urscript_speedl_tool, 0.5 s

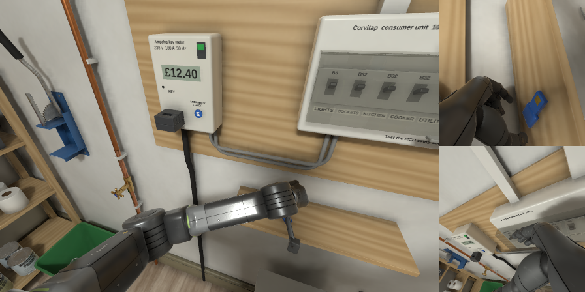R 291 -32 183, -88 38 29, 35 10 93, 96, tips 15 -12 123, 21 106 124, 4 106 125, -13 107 122, -28 104 102. L 199 491 438, -16 77 62, -97 0 -24, 37, tips 15 -11 124, 15 -82 125, 6 -44 75, -10 -40 66, -22 -39 60. Camera 532, -1 53 85, 100 1 0

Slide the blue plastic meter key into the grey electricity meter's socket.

speedl(in_tool([0.000, 0.000, 0.000, 0.00, 0.00, 0.00]), a=5) # right
rq_move(0) # right
set_thumb([0.000, 0.000, 0.000]) # right
set_index([0.000, 0.000, 0.000]) # right
set_middle([0.000, 0.000, 0.000]) # right
set_ring([0.000, 0.000, 0.000]) # right
set_little([0.000, 0.000, 0.000]) # right
speedl(in_tool([0.004, 0.004, 0.021, 0.00, 0.00, 0.00]), a=5) # left
rq_move(182) # left
set_thumb([0.000, -0.009, -0.001]) # left
set_index([0.000, 0.008, -0.001]) # left
set_middle([0.000, 0.000, -0.002]) # left
set_ring([0.000, 0.000, 0.002]) # left
set_little([0.000, 0.000, -0.002]) # left
